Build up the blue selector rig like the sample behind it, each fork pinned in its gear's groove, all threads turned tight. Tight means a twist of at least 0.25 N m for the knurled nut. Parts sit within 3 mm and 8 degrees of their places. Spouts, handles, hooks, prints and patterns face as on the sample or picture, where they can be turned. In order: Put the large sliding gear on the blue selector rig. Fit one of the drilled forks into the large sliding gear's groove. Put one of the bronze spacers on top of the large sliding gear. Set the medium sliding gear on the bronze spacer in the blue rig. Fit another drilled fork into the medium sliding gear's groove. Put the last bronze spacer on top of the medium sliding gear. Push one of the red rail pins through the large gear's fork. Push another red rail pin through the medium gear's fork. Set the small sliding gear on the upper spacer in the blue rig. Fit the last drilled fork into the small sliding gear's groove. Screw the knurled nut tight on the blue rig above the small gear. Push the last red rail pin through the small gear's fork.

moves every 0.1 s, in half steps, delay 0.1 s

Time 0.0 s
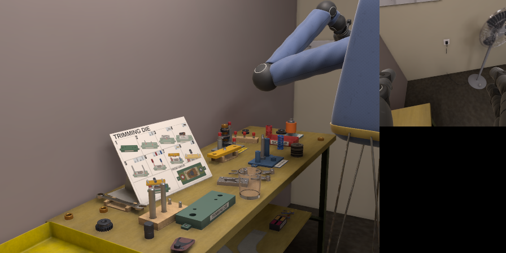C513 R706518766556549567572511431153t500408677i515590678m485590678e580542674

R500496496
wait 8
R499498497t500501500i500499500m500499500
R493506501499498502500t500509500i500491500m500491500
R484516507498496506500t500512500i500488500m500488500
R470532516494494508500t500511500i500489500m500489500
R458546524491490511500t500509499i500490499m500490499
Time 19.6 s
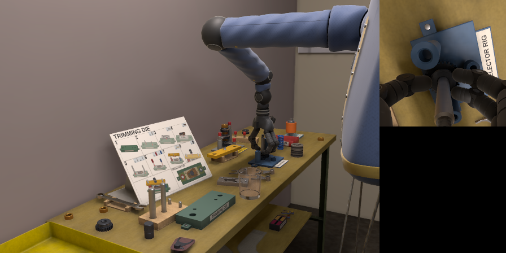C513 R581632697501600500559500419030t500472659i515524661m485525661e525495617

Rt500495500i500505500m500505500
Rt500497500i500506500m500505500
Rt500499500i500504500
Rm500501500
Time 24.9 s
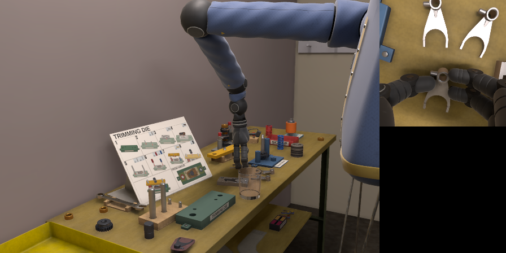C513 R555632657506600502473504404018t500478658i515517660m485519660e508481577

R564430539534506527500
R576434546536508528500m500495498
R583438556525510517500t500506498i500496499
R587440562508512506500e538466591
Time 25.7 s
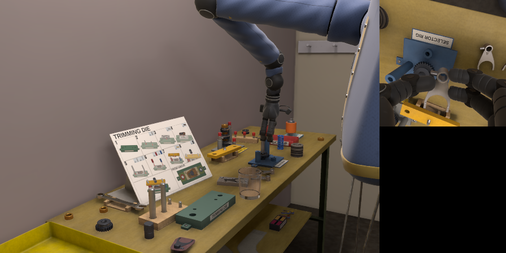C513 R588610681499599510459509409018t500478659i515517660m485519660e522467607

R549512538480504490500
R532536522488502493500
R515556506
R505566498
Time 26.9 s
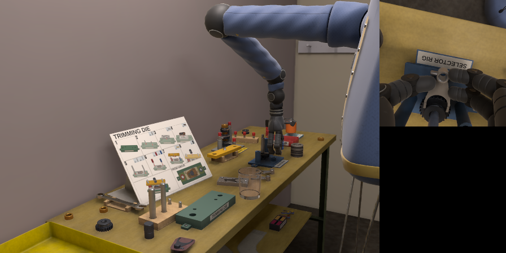C513 R596630687504600500458502409018t500478659i515517660m485519660e528484621

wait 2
R501498498502500501500
R499502497504502502500
R499504497504502502500
R501506498
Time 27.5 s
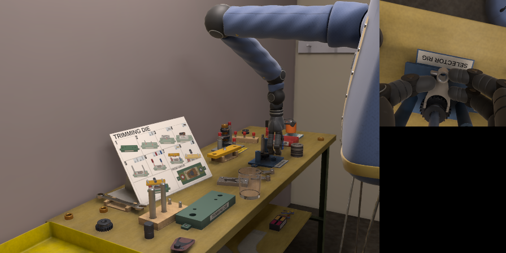C513 R595631687503600501457503410018t500478659i515517660m485519660e528485621

R501506498502500501500
R501506498
R498504499
R496502500
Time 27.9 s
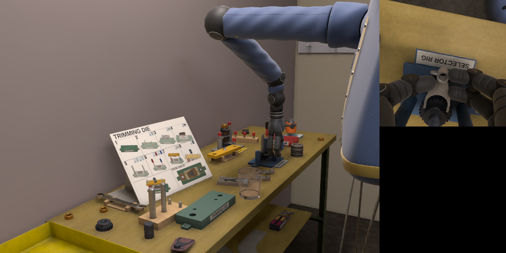C513 R595633688503600502457503410018t500478659i515517660m485519660e528486621

R493500501
R490498503
R490496503
R490496503
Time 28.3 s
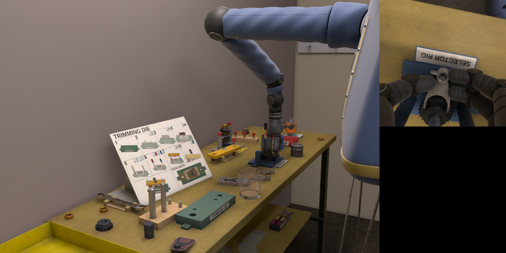C513 R593634689503600502457503410018t500478659i515517660m485519660e528486621

R492496503
R492496503
R492496503e507498509
R492496503e507498509
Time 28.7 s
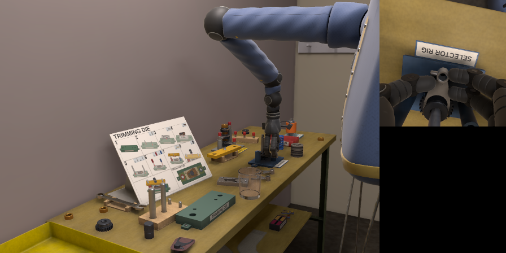C513 R591634690503600502457503410018t500478659i515517660m485519660e528486621

R494498504501500503500e505504509
R495500502504500506500t500505496i500497498m500496499e505506509
R498500499504500506500
Rt500504497i500498499m500497500
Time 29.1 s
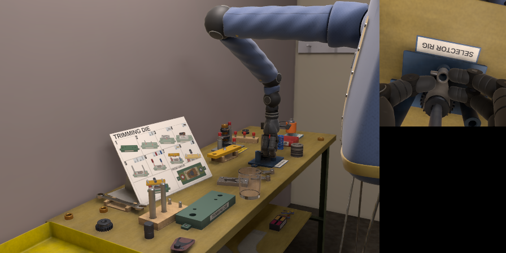C513 R590634691501600504457504410018t500478659i515517660m485519660e529485622

hold
hold
R501496498
hold
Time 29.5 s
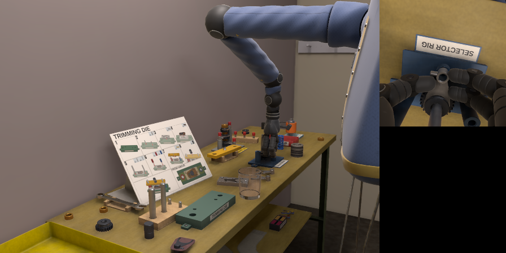C513 R590634691500600504457503410018t500478659i515517660m485519660e529485622

hold
hold
R501498498t500503499i500499500m500498500
R501500498t500501500m500499500
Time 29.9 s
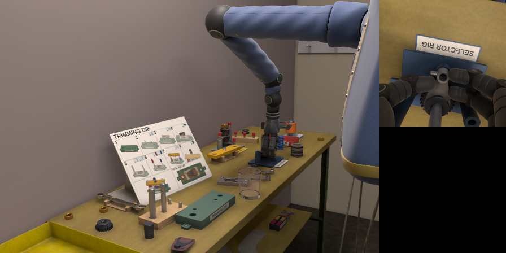C513 R590634691500600504457503410018t500478659i515517660m485519661e529485622

Rt500499500i500501500m500501500
Rt500497500i500503500m500503500
Rt500496499i500504500m500504500
Rt500497500
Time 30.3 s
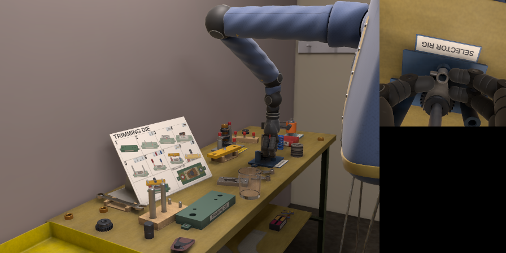C513 R590634691500600504457503410023t500475659i515519660m485521660e529485622

R501498498t500499500i500503500
Rt500501500
R502492496t500498500i500505500m500504500
R502480496i500505500
R502468496m500503500
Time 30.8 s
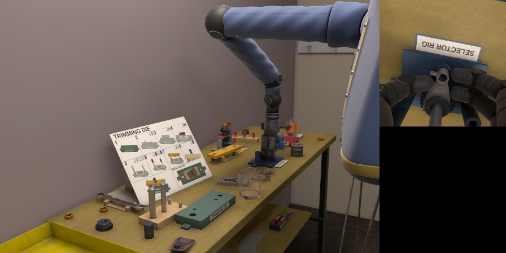C513 R590634691500600504457503410028t500474658i515524660m485525660e529484622

R502454494502500501500
R504444484506500502500
R510438470515500506500
R517440453528500511500
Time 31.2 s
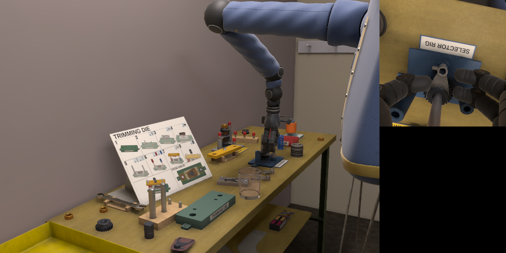C513 R590624689498600507457506410032t500472659i515527660m485527660e526476617

R521440439540500514500
R526442433547500517500
R527446429549500518500
R527456429544500518500
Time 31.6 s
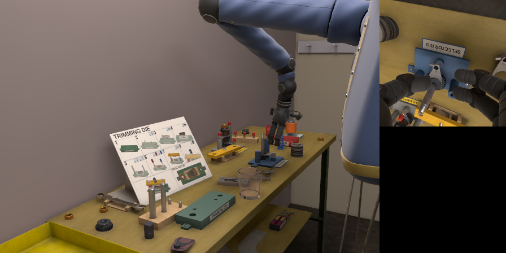C513 R594611678488592536455528415032t500472659i515527660m485527660e521470607

R527468435533500514500e505508513
R521482448522500509500e508512518
R514498467511500505500e505518515
R508508480
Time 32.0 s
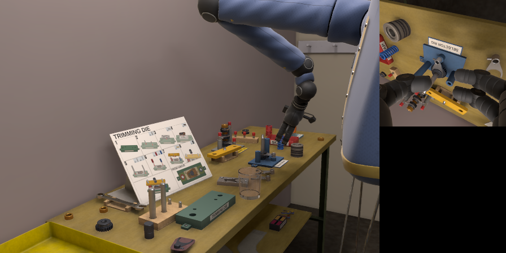C513 R599606666481581556452542423032t500472659i515527660m485527660e522472609

hold
hold
hold
hold
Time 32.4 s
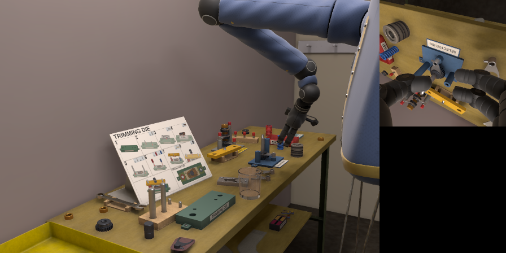C513 R599607665481580556452542423032t500472659i515527660m485527660e523473610

B500500504
B500500513
B500500525
B500500536
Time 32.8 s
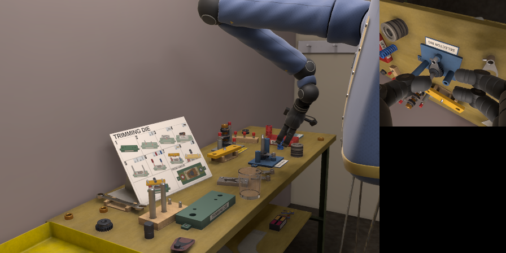C513 R595607664479581555454542422032t500472659i515527660m485527660e518473606

B500500547
B500500556
B501500563
B501500570
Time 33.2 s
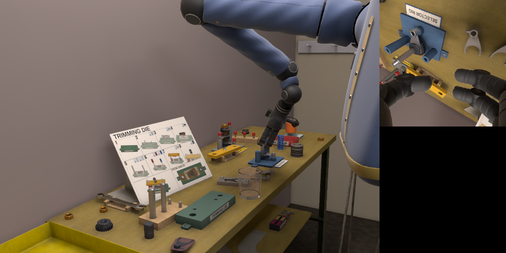C513 R568607656471581552466542416032t500472659i515527660m485527660e499473585

B500499574
B500499578
B500500580
B501500580
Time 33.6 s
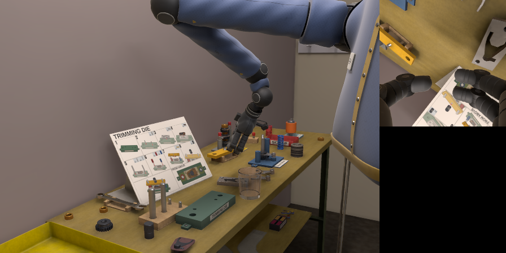C513 R530607636460581544485542410032t500472659i515527660m485527660e479473552

B501500578
B500500575
B500500570
B500500563
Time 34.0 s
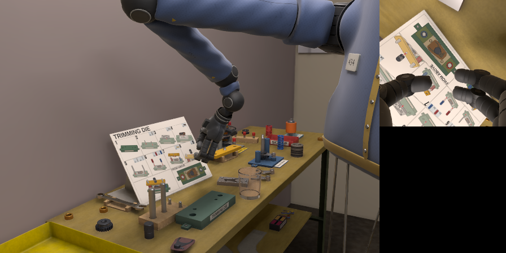C513 R497607608452581534506542409032t500472659i515527660m485527660e466473515

B501500554
B500500545
B500500534
B500500524
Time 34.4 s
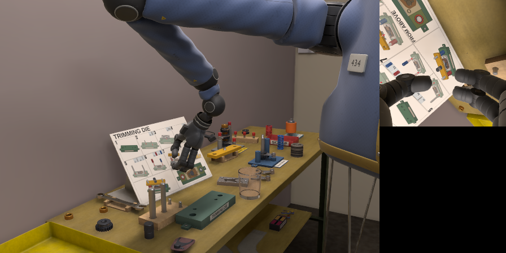C513 R479607586447581526520542411032t500472659i515527660m485527660e463473491

B500500513
hold
hold
hold
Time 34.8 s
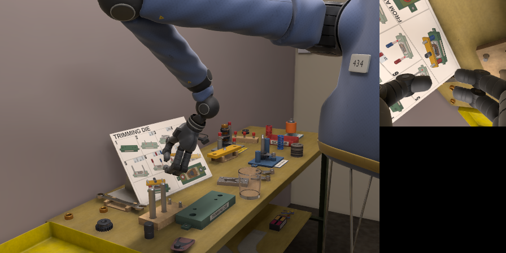C513 R476607580446581524523542412032t500472659i515527660m485527660e463473487

hold
hold
R497494497502498501500
R491492496503494499500
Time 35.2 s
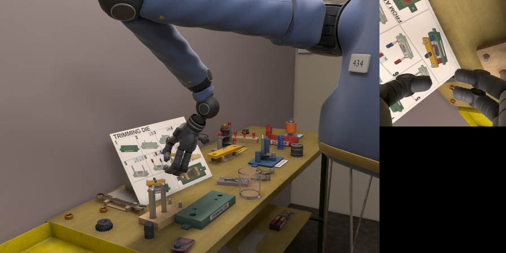C513 R476607580446581524523542412032t500472659i515527660m485527660e463473487

R480488492509484493500
R468486489517470490500t500499500
R460482486529454486500
R460482486538440481500
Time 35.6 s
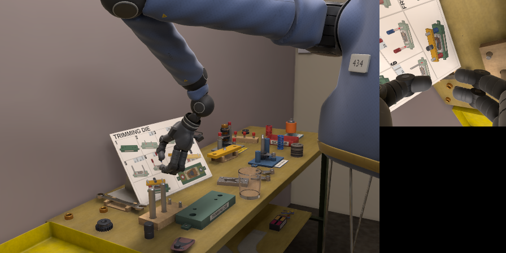C513 R470605579446581523539548421033t500472658i515527660m485527660e467472477

R463486485541430478500
R468486489543426479500e514504465
R471488492543424479500e511504474
R471488490544424482500e511508472
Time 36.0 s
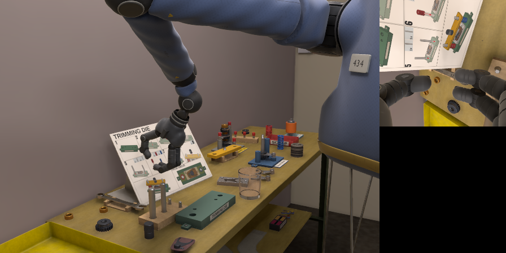C513 R461602576448583521577556470033t500471658i515527660m485527660e470472469

R472488489544424482500
R470488488544422482500
R470488488544422482500
R471490490544422483500e507514483
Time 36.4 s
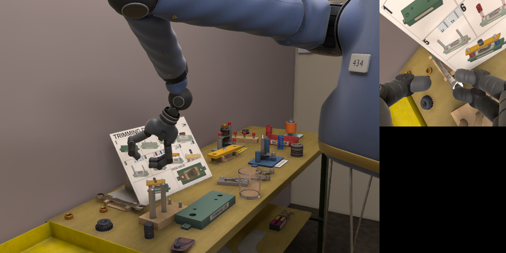C513 R454600574449584519583542535033t500471658i515527660m485527660e473474462

R471490490542422483500
R471490490543420481500
R470490490543420481500
R470490488540420482500e503520488
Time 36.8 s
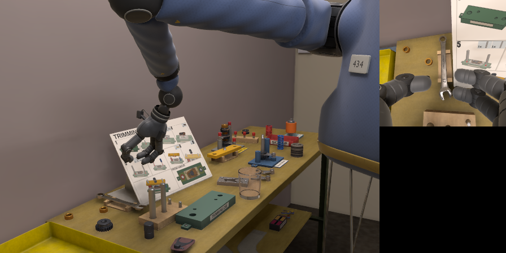C513 R447599572451586517551512585033t500471658i515527660m485527660e475477458

R470492490540420482500e500518494
R471494490538420481500e500520494
R471494490536420480500e500520494
R468492489536418480500e503518493
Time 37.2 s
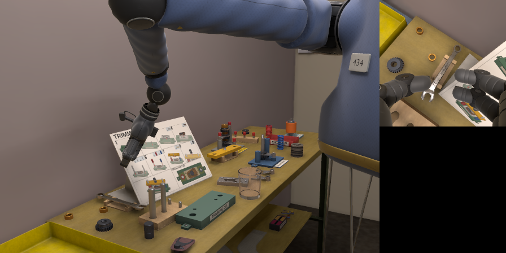C513 R441598569455588514493481598033t500471658i515527660m485527660e475480456

R464496487534418480500
R462498487530420480500
R462504487524432484500
R466520488519446486500e494532504
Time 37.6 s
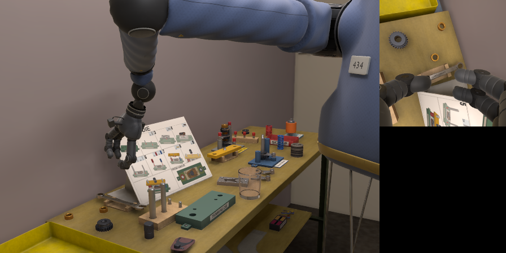C513 R432598567462592510437466570033t500471658i515527660m485527660e476485455

R473538491513464490500
R485554494506482496500
R495574496502492501500
R501586498e494566510
